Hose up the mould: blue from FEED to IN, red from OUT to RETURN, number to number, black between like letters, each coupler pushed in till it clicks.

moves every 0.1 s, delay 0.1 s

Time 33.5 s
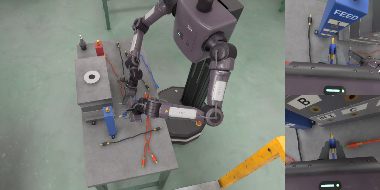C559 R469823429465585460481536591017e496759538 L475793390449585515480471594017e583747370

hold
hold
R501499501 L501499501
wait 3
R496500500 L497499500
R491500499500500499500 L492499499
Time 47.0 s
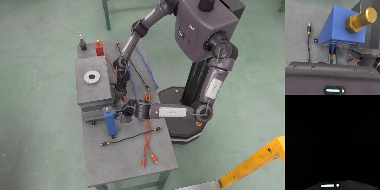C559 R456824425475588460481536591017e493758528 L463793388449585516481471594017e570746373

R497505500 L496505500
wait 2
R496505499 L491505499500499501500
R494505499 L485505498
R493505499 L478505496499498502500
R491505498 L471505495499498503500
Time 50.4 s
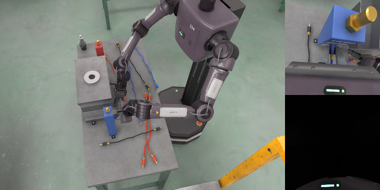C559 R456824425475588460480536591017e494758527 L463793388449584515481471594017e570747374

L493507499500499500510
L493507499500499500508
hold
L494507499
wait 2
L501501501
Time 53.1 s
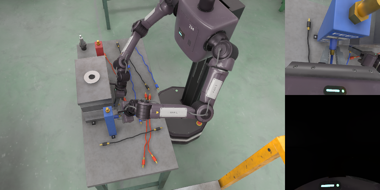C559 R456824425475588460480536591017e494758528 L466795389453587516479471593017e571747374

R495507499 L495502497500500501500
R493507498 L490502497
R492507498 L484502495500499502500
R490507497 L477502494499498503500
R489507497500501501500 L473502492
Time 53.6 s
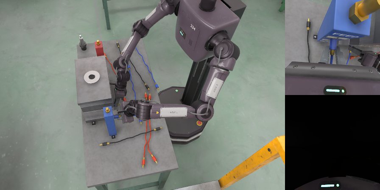C559 R456824425475588460480536591017e494758527 L466795389453586517480471594017e570747374

R488507496 L470502492499497504500
L469502491
R494505498500500499500 L493505498500500499500 B500500500
hold
hold
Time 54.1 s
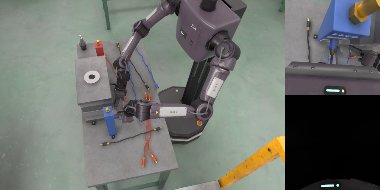C559 R456824425475588460481535591017e494758526 L466795389454587517481471594017e569746375

hold
hold
R494506499 L492503499500499501500
R495507499500501501500 L493501499501498501500
L494500499501498501500
hold
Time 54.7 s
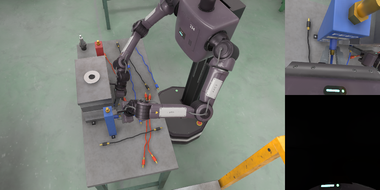C559 R456824425475588460481536591017e494758527 L466795389454587517481471594017e570747374

hold
R501507500 L500500500
R506507501 L505500501500499501500
R507507501 L506500501
hold
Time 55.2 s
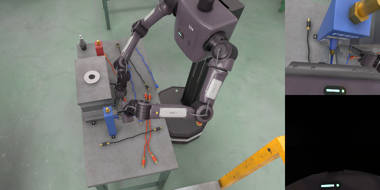C559 R456824425474588460481536591017e494758528 L466795389453587517480471593017e572747374

hold
R506507501500500499521 L505500501500500500522
hold
hold
R507506501
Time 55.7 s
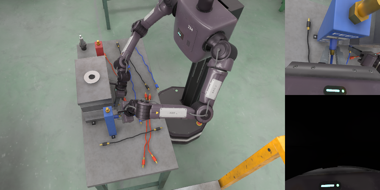C559 R456824425473587459481537591017e494758529 L467795389453587517480471593024e572747374

hold
hold
R500500502500500501500 L500498500500500501500
R502494506500501504500 L504492500499498504500
R506488510500503507500 L508486500498496507500
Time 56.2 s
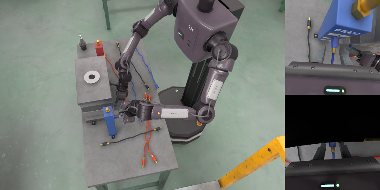C559 R458826425473588460481536591038e495759529 L468795389452586517479470593039e574747374

R507486517502506509500 L507480504497491510500
R505490524504508509500 L503477508496485511500
R502501530508508508500 L498481514496480509500
R499510535511507506500 L495488518496475506500
R497514536512506504500e500499505 L497497520497472504500
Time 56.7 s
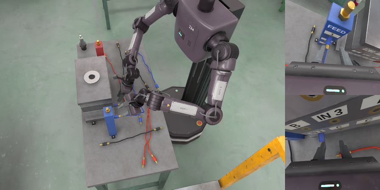C559 R460822437455585472487525596038e496759538 L469785393437577495460472587039e584751374

R497516536513506502500e501500503 L503504520497472502500
R498513535512505501500 L510510519498472500500
R498508534510505501500 L516515519500472498500
R495500533508505501500 L520519519501472496500
R493493531506506501500 L522520519501473495500
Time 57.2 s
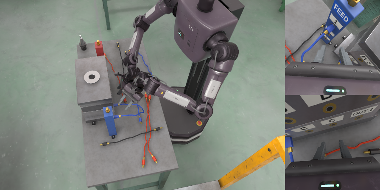C559 R458829457451587496497503600038e497759543 L473790403449577461420474554039e578760386

R492489525504506502500 L520517516501477495500
R493488519502505502500 L516513512501483496500
R496492510 L510507507501491498500
hold
hold
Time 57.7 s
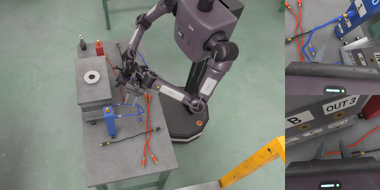C559 R454824467449586503504499600038e501760548 L480797410469581450406479526039e574766397

L501500499
hold
hold
R502499500 L501498500
hold
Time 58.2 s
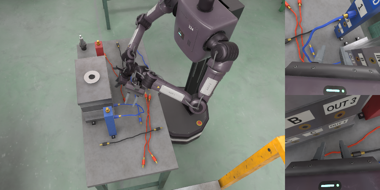C559 R454824467449586504504498600038e501760548 L480797410468581450406479526039e574766396

hold
hold
R501500500 B500500497
B500498486
B501496472
L501499501 B501494458
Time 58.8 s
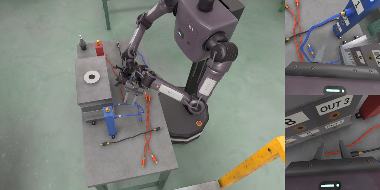C559 R454824471449586505507498600038e502760550 L478797413467581451407479529039e573766397

B501492446
B500491437
B501491432
B501490429
R501499499 B501490430
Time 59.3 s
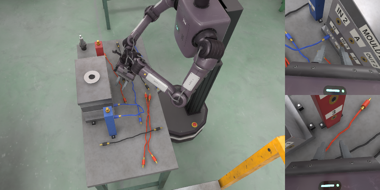C559 R451824505451586517530499595038e515760570 L462796444457581460415479549039e552766405

B500491434
B500492441
B501493450
B501495462
B500497477
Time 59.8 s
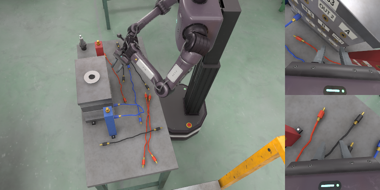C559 R456824539456586527551499586038e534760589 L453796477449580470429479567039e531766420

B500499491
hold
hold
hold
hold
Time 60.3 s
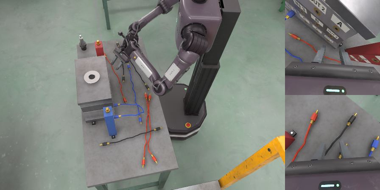C559 R457824543457586528553498585038e538760591 L453797480448581472431479569039e528766423

hold
R498500509500506500500 L504508499500494498500
R495500518500512500500 L508519498500487495500
R492500526500517500500 L511527499501480493500
R490501531500521499500 L513530502501476492500
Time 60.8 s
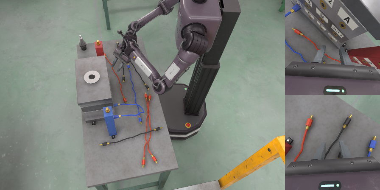C559 R455825548461586533563499578038e539761590 L455802480456583466421483559039e528767426

R491502532499522498500 L514532504501474492500
R492501532499521498500 L515531505502473492500
R493501530497521499500 L515530508503473493500
R493501527495520499500 L516529510503474493500
R495501522495516499500 L514523510503478495500
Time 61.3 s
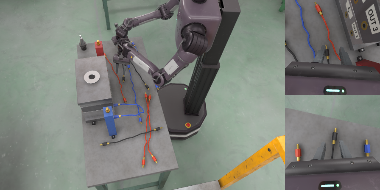C559 R450826566480589542589498546038e540766582 L462820484491589455401495512039e528769441

R496500515496512500500 L511517509503484497500
R498500508 L506509505502492498500
R499499502500502501500 L502503501501498500500
hold
R501498499 L501499498500500500500
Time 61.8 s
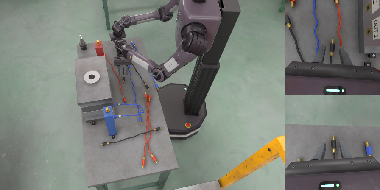C559 R448827572487591540595500532038e539767579 L465827487504590457400500491039e529768448

hold
R501500499 L501500499
R502507499 L501507498501501500500
R503514498500501500500 L501515497501502500500
R503517498 L501518497
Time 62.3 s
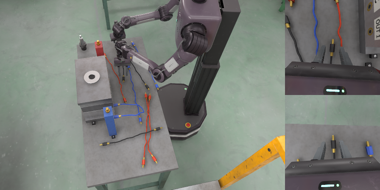C559 R449829572487591540595500532038e539766579 L466829487504591458400500492039e529768448

R502518498500501500500 L500518498
R502515499 L500515499
R501511499 L501511500
R501505499 L501506500
hold
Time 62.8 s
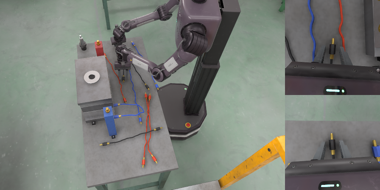C559 R449838571487591540595500530038e537766580 L465837487504591458400500493039e528768449

hold
R501499499500500500462 L501499499500500500462
hold
hold
hold
hold
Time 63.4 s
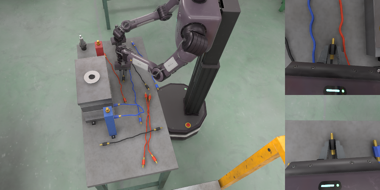C559 R449838571487591540595500530017e537766580 L465838487504591458400500493018e528768449

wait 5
R501498498 L501499498
hold
L501499499
hold
hold
R500492498500499500500 L501491498500501501500
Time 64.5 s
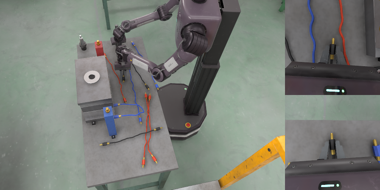C559 R449837571487591540595500530017e537766579 L465838486504591458400500493017e528768449

R500484494500497501500 L500484495500503501500
R498479484498492502500e501500500 L498480486499508502500
R497478474497487503500 L495478477499513504500
R496480462496481504500 L492480469499517506500
R496485453494476505500 L492483464498521507500
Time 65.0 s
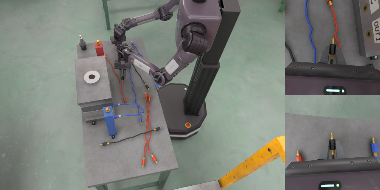C559 R448830565480591536591504542017e539766580 L464829481495590457400496505017e531769440

R496487449493475505500 L493487466498523507500
R497490448493475505500e496499500 L494491469499523506500
R500493445492475504500e494498501 L495495472500523506500
R501494444492475504500 L496497475501523505500
R503496440491476504500 L499499478501522504500e502480458
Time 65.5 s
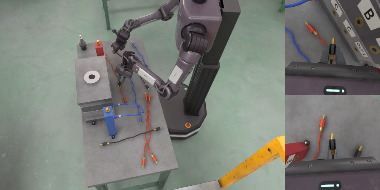C559 R446824537461592510561518577017e539766581 L460823463466587464413485546017e536767414

R506498438490477504500 L500500480502521504500
R508499438490478504500 L501502482502521502500
R510500438490479504500 L503502484503520501500
R512500439490480504500e491500487 L505501486504519500500
R514500440490482504500e490500485 L506501488504519500500
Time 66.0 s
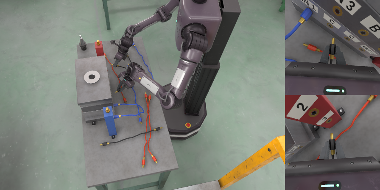C559 R450823502458587476522536591017e536766576 L461824452450585485440478577017e538752391

R516501440490483503500e492502481 L507501489504519499500
R518501441490485503500e494503479 L508500489504518499500
R517500447490487502500 L508499490504516499500
R516500454491488502500 L508499491503514499500
R513500467493491502500 L507499494502511499500
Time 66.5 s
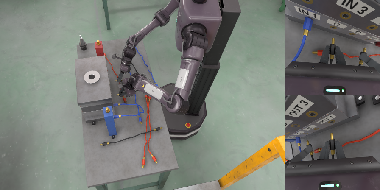C559 R459824470465578448491553585017e532767566 L464825445450586509469473591017e542738378

R508499480496495501500 L505499497502507499500
R505499491498498500500 L502499499
R502499497 L501499500
L501499501500500500500
hold
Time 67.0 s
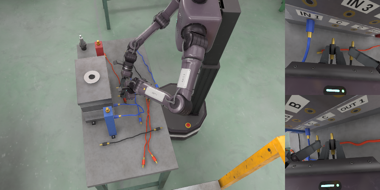C559 R463824459469574440483558580017e532768561 L466825443453586517479470593017e544734375

hold
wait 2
R501499502 L500499502
R501499503
L501500502
hold
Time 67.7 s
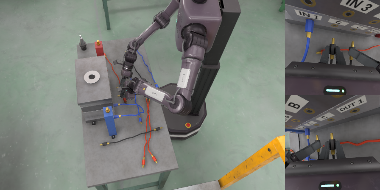C559 R462825459469574440483558580017e532768562 L466825443453586517480470593017e544734376

hold
hold
R495499499 L495498499
R489499498 L489498498
R485500498 L486499498
R484501498500500499500 L485499499
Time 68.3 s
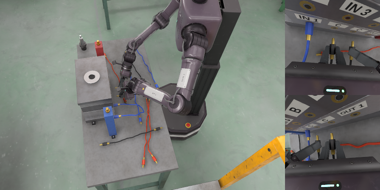C559 R460824459469573439483558579017e530767560 L464825443453587517480470593017e543735376

R486499497 L486498499
R489498498 L489499498
R489498499 L489499498500500501500
R488499499500500501500 L488498498
R484499498499501502500 L484498497499499502500e491502505
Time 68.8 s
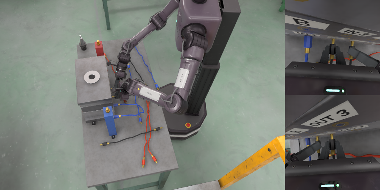C559 R452825457470574440483558580017e525765555 L456825441453586517480470593017e540737378

R479499497499502502500 L477498496
R477498496499502502500 L475498495500498503500
R474498495499503503500 L473498495500498504500
R474498495 L473498495
R478498496 L475498495500497505500
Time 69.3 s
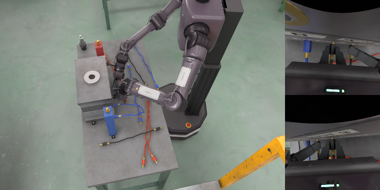C559 R449825456471574440482558580017e522762550 L454825441454587517481471594017e537738380

R487499498498502502500 L483498497501497504500
R494499499499502501500 L491498498501498503500
R496499500e501502506 L493498499
hold
R494499500499501501500
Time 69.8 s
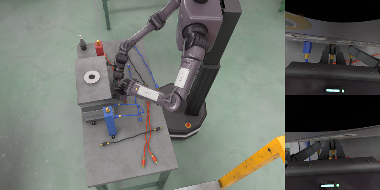C559 R449825456471574440482558580017e522763552 L453825441453587517481471594017e538738379

hold
hold
R498499500 L497498500500499501500
R502499501499501500500 L501498501
L502498501
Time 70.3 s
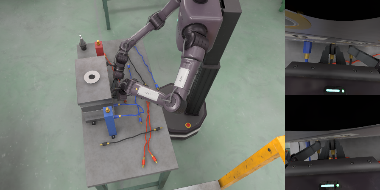C559 R449825456470574440482558580017e522763553 L453825441453587517480471594017e538738379

hold
L502498501
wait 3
R503499502
R504499502
hold
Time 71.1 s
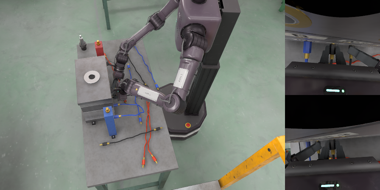C559 R449825456470574439483558579017e523763554 L453825441453586517480470593017e539737379

hold
R504499502500500500522 L503498501500500500522
hold
hold
hold
hold
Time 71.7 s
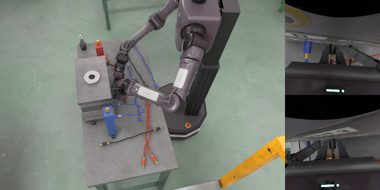C559 R450825457470574439483558579036e524764554 L454825441453586517480470593020e539737379

hold
R501497503500501501500 L502497499499499502500
R505491507500503504500 L506491499499498505500
R508489514501507505500 L512487499498494507500
R509489520503511504500 L517485500496490508500
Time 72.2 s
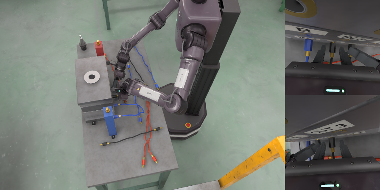C559 R451823458467573440483558580039e526765557 L455823441449585516480470593039e541736377

R507493526506515501500 L519488501495485506500
R504499529509518497500 L519493501495479504500
R503503530511521494500 L519496502495477501500e498516510
R504504530511522493500 L520496502495477499500
R507504530510523493500 L520495500496477499500
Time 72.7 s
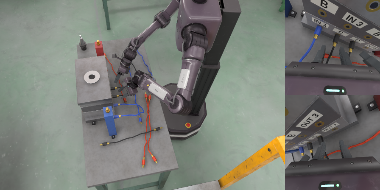C559 R453821470454579459505548588039e533768563 L464818441441581494457475587039e544738378

R509504531509524493500 L522495497497478498500
R510503531509524493500 L523495495497479497500
R511503531509524493500 L524497493498479496500
R513503531508525494500 L523498492499479495500
R515503531507525494500 L522500491500479494500
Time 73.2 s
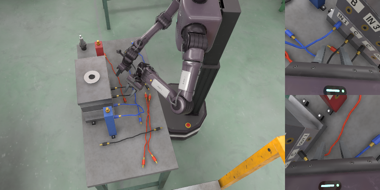C559 R458824489456590500554526580039e536769562 L477816439456582464421483559039e551752386

R517503531507525494500 L522501491501479494500
R519502530507525494500 L522503491502479494500
R521502529507525494500 L522504491502479493500
R522503528507525494500 L522505492503479493500
R520502525506522494500 L520504493503482494500
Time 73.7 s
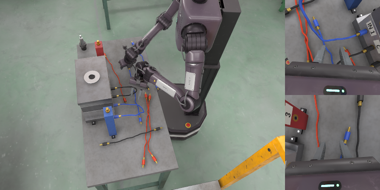C559 R467825506474592529588509547039e536770561 L489817434483588455403493522039e564762397

R516501521505518495500 L516503494503485495500e515510518
R511500514503512497500 L510501496502490497500e509507513
R505500506 L505500499e502503505
hold
hold
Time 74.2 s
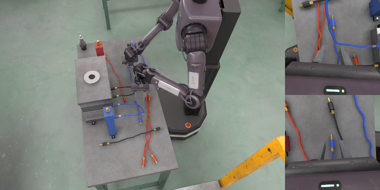C559 R474826515491591541598500521039e537770561 L496819431501590457400500499039e571767405

hold
hold
hold
R499500500
hold
hold
